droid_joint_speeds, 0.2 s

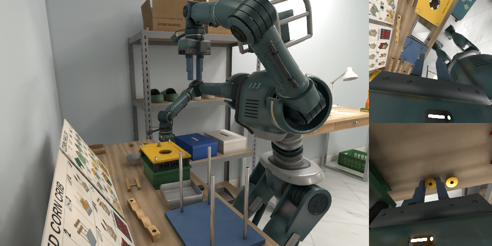R joints 94 64 -119 108 -96 66 31, 408 -322 17, 0 0 -100, 24 -97 0, 27. L joints 136 19 -89 93 -46 102 19, 331 30 431, 1 0 -100, -86 -50 -1, 30. Torso joints 372. Base. Camera 509 849 455, -16 -96 -22, -99 17 -2

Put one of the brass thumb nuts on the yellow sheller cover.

[0.52, 0.09, -0.01, 0.20, 0.30, 0.38, -0.01, 1.00, 0.00, 0.00, 0.00, -0.01, 0.00, 0.00, -0.01, 0.73, -0.002, 0.000, 0.000, 0.00]
